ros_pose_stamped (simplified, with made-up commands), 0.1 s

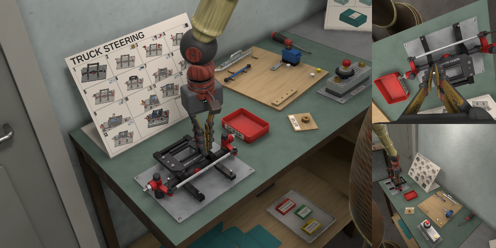R 444 341 958, -1 -1 -100, 20 98 -1, 7. Base. Camera -199 773 1621, 68 -40 -61, -55 -83 -7
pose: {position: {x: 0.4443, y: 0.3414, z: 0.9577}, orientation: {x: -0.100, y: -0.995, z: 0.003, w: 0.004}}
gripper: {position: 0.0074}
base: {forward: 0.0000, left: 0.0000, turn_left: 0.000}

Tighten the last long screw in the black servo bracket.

pose: {position: {x: 0.4453, y: 0.3396, z: 0.9577}, orientation: {x: -0.017, y: -1.000, z: 0.001, w: 0.001}}
gripper: {position: 0.0131}
base: {forward: 0.0002, left: 0.0000, turn_left: 0.000}
